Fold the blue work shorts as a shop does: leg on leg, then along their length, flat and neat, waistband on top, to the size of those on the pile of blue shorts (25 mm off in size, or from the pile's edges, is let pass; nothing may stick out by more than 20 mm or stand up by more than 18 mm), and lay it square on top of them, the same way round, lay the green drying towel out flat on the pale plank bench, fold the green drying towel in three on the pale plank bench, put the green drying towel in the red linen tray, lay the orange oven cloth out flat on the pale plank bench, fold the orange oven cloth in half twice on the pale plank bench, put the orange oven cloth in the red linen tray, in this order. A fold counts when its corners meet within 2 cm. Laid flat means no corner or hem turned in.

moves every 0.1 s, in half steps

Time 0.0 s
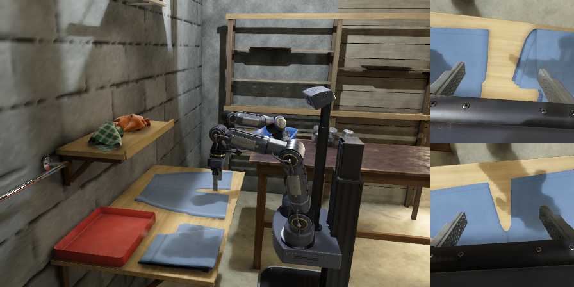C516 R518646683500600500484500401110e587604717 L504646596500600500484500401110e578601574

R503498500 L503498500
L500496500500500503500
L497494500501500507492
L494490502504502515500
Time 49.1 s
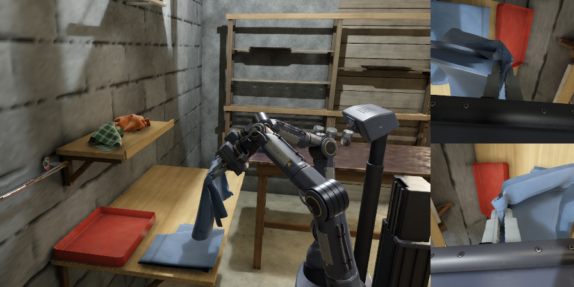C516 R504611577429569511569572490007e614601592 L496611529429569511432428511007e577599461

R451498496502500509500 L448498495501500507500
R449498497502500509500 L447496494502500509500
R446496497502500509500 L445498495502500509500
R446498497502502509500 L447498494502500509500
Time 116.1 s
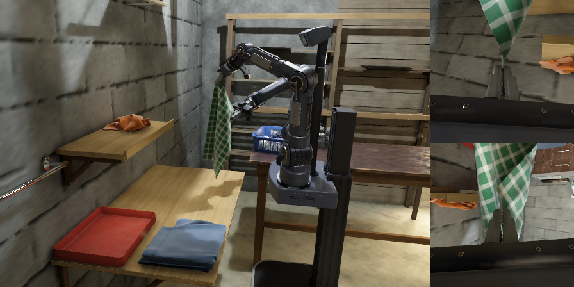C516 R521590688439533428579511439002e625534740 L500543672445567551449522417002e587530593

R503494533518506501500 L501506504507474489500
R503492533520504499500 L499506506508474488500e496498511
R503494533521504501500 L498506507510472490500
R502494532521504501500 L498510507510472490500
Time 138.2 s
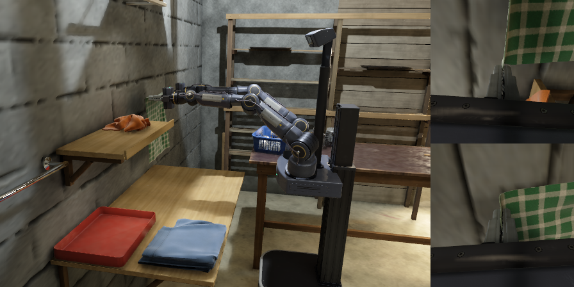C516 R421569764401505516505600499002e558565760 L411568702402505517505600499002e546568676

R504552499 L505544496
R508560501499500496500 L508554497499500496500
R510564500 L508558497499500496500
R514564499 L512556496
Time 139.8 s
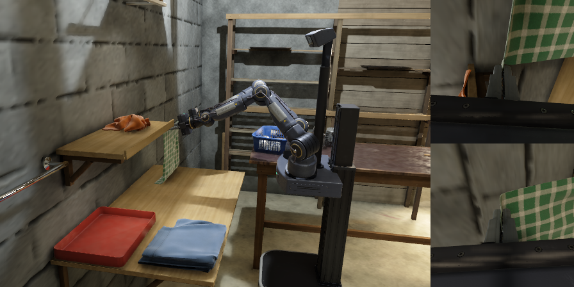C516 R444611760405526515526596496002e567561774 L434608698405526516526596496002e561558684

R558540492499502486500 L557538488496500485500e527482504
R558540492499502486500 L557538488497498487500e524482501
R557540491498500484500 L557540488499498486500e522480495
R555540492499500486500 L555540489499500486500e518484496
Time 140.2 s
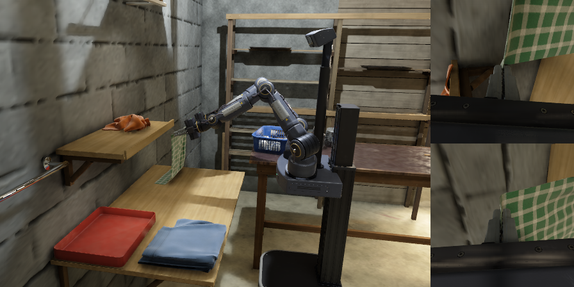C516 R456620758408537515536593494002e571557775 L446617696408537515537593494002e567554685

R555542492499500486500 L555542489497500487500e518486496
R555542492497502487500 L554542490497500487500e516488498
R556544494496500485500 L554544490497500487500e513490497
R555546492499500486500 L553542489499500486500e513490497
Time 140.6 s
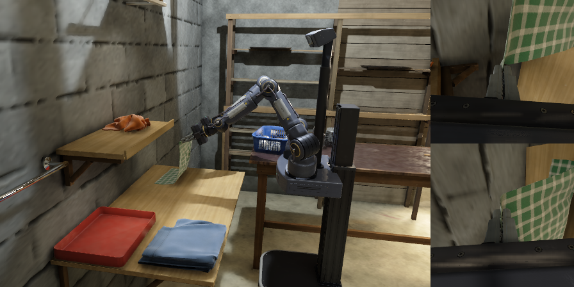C516 R467629756412545514545589492002e575555776 L457625695412545515544589492002e570551684

R553544493499500486500 L553544489499500486500e512492498
R555546492499502486500 L554546488496500485500e510492500
R553544493497502487500 L554544490497500487500
R552546492497500487500 L554544490497498487500
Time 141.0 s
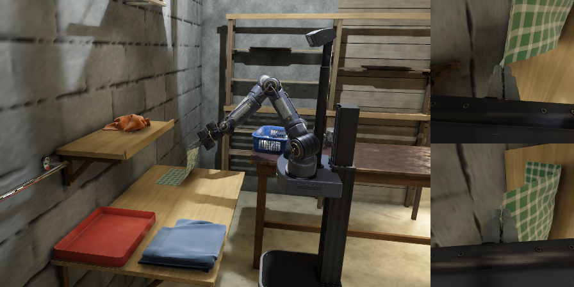C516 R476637755416553514552585491002e576554776 L466634693416552514552585491002e573549684

R552544492499500486500 L553544489499498486500
R552544492499500486500 L553546489496500485500
R549542491499500486500 L553544489497500487500
R548540493497500487500 L551544490497500487500
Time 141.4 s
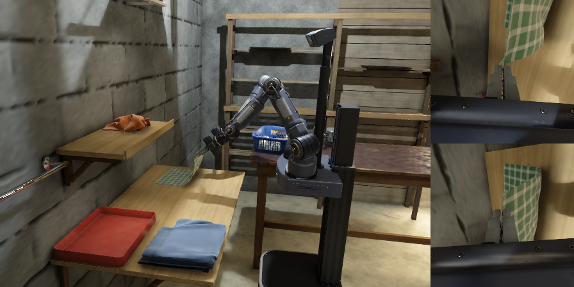C516 R486646753421560513560580490002e577554777 L476643691421560513559580490002e575549685

R548540493497500487500 L551546490497500487500
R546538494498500488500 L551546490498500488500
R546540494498500488500 L553546489498500488500
R546540494498500488500 L554546490499500486500
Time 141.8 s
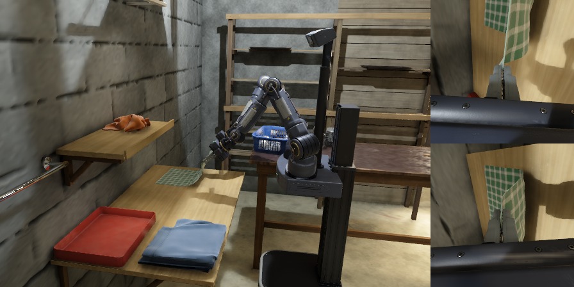C516 R497655751427567511567574489002e576555778 L488653690427567512566574489002e575549686

R545540492499500486500 L553546489497500487500e499508508
R545538492499500486500 L553546489497500487500e497510512
R547540491498500488500 L553548489497500487500e496512514
R548540493498502488500 L551546490498500488500
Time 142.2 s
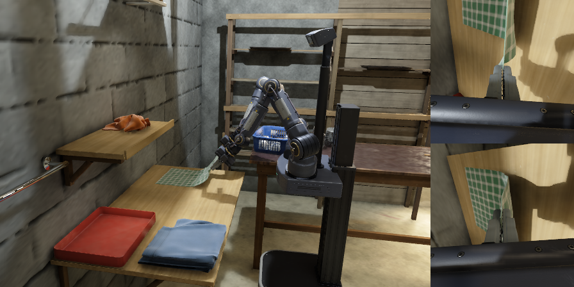C516 R505663750433573510573568488002e575556779 L498663688433574511573568488002e575550688

R548542493497502487500 L553548489498500488500
R548542493499500486500 L553546489497500487500
R551544493500500487500 L553546489499498486500
R551546493498500488500 L551546490499498486500
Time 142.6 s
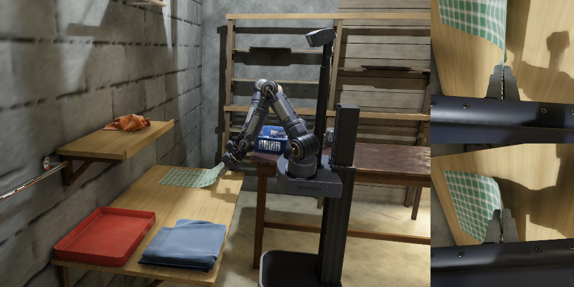C516 R515672748440579510578561487002e572559780 L508672686440579510578561488002e573553690

R551546493498500488500 L553546489497500487500
R548542493498500488500 L547542491497500490500
R543536494498500488500 L543538489497500490500
R532528495498500491500 L532530492498500491500
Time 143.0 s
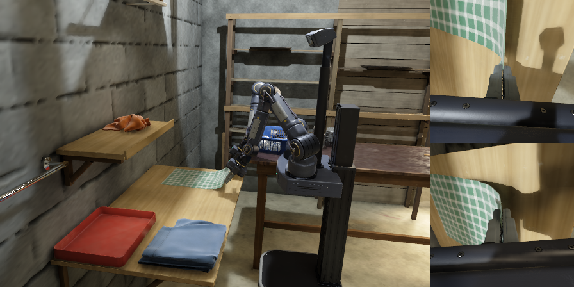C516 R524680747446584508583555486002e569564781 L516680685446583509582555486002e571557692

R523520497501500494500 L523520494499500493500
R514512499 L515510496
R507504499 L508504497
hold
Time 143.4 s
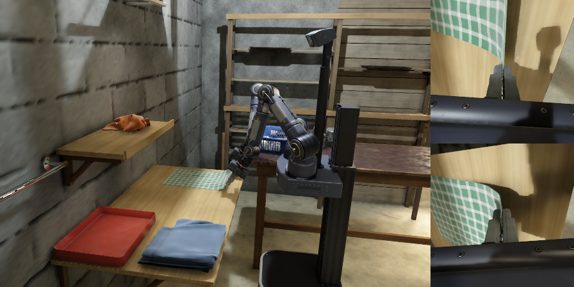C516 R526682746447584508583554487002e567566782 L519682684448585509584553486002e570558692

hold
hold
R504502499 L503504498e504508512
R509506498500500503500 L506508498500500503500e505516519
R514512499501500504500 L510512497499500506500e503524526
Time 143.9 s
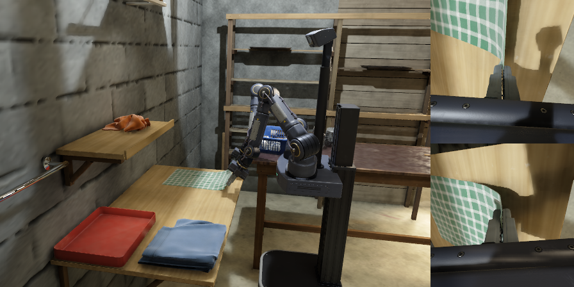C516 R526683746447584508583554487002e567567782 L519683684447585509584553486002e570559694

R518518501502500506500 L515518496501500507500e501530530
R520520499502500506500 L515520496501500507500e502534532
R520520499501500507500 L516522495501500507500e502536532
R519518498502502509500 L515520496501500507500e504536530
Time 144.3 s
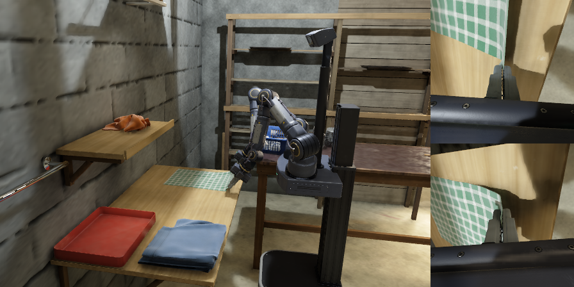C516 R530687746443582509581558487002e564574785 L522687684443581509580558486002e571565700

R519518498502502509500 L515518496501500507500e505538529
R516514498502500506500 L512516496502500506500e504532525
R513510497501500504500 L509510495501500504500e502524519
L506506495
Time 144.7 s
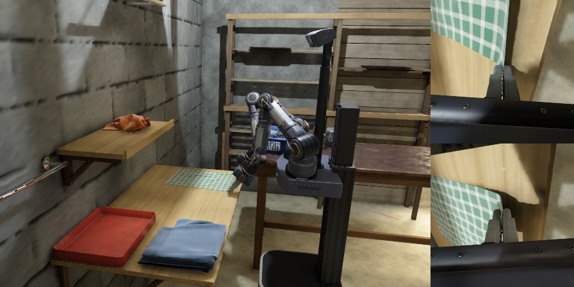C516 R533690746440579510578561487002e561581786 L523690684440579510578561487002e572571705

hold
R501500502
hold
R501498502502500499520 L502500499500500500520
R501496502 L502498499
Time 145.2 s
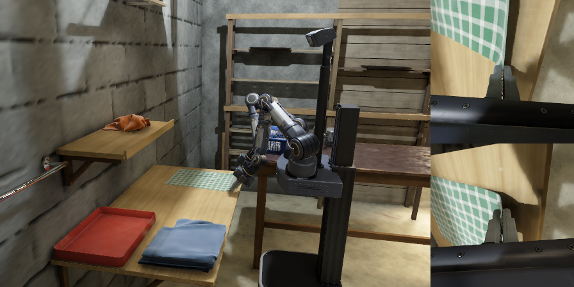C516 R533690745439579510578561487003e561582786 L524690684439579510578562487002e572572706

R501494502 L503496498
L502496499
hold
hold
hold
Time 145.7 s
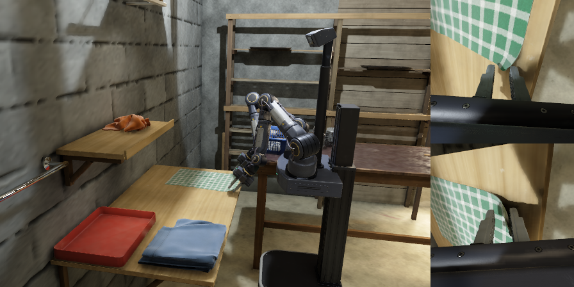C516 R533690746440579510578561487022e561581786 L524690683439579510578562487022e572571705

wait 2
R515498496 L512498498
R528496493 L520496497
R539492492 L529494495
R541488493 L532492492
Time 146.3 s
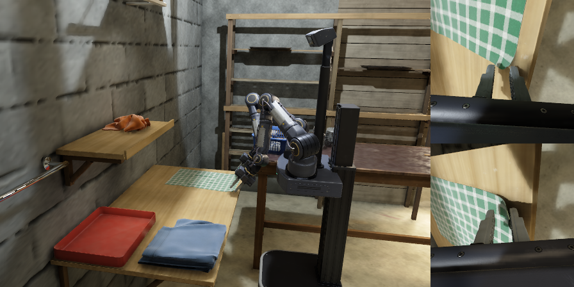C516 R538689745440579510578561487022e561582786 L527689683439579510578562487022e574571706

R532484495499500496500 L525488493499498496500
R518482496500500490500 L515482496498498488500
R508472497498500481500 L506470498498500481500
R505464496496500475500 L506462498496500475500
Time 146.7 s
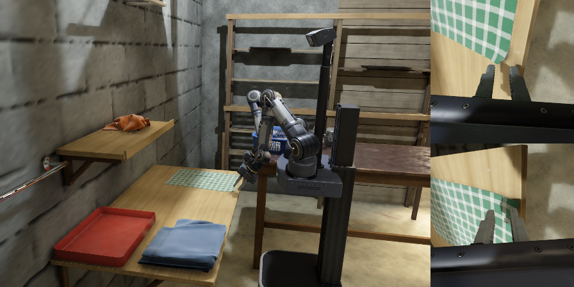C516 R542686745445583509582556487022e564575786 L531686683445583509582556486022e575563701

R502458499496500473500 L503456498496500473500
R500462500495500471500 L499460498495500471500
R494464505495500471500 L492464499495500471500
R488468507496500473500 L486468501496500473500
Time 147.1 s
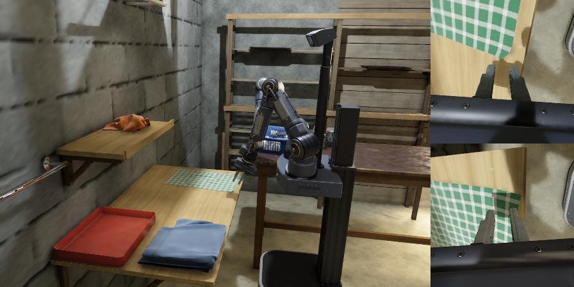C516 R542678745463593507591538485022e575556779 L530678683463593506591538485022e573548682

R485472507495500478500 L484474500498500478500
R487478503495500484500e520470471 L487480500498500484500
R496488501e510486484 L494488499498500491500
R500496500e501496492
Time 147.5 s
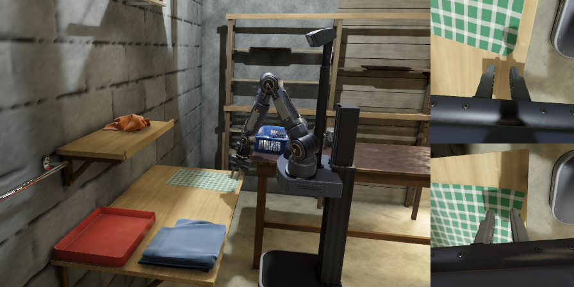C516 R539673746474596504595527484022e580549773 L527674683474596504595526484022e570544672

hold
hold
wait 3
R504500499
hold
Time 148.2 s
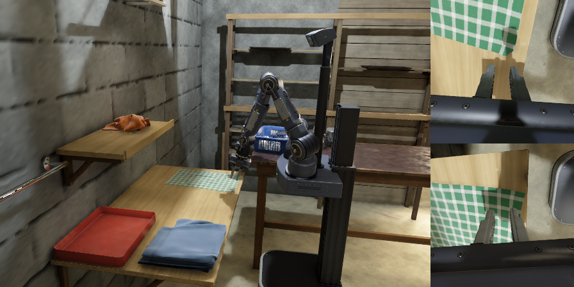C516 R539674746474596504595526484022e580549772 L527673683474597504595526484022e570544671

hold
hold
R497498500499504498500 L500500500500506500500
R496496501497508500500 L500502500497512500500
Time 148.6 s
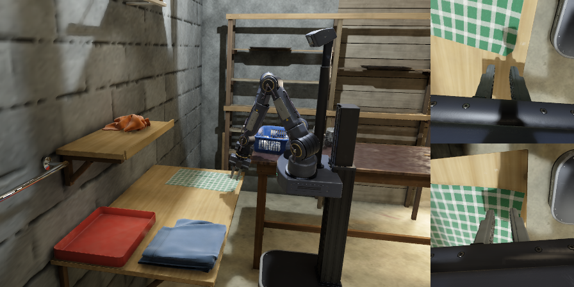C516 R539674746475597504595526482022e580549773 L527674683474597505595526482022e570544671

R491496502496514501500 L500502500497520500500
R488494504494520502500 L502504499494528499497
R484492505491524502500 L502504499494534499500
R482490507491526502503 L502506499494538499500
